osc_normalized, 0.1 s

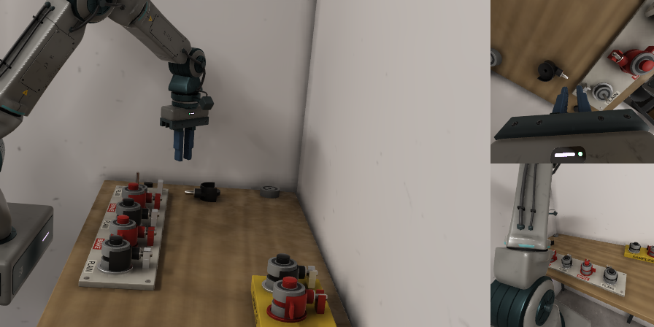R 447 334 114, 2 3 -100, -74 -67 -4, 16. Camera 534 -1403 543, 4 97 -24, 100 -2 8

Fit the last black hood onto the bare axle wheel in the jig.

[0.057, 0.005, -0.037, -0.013, -0.004, 0.199, 0.70]
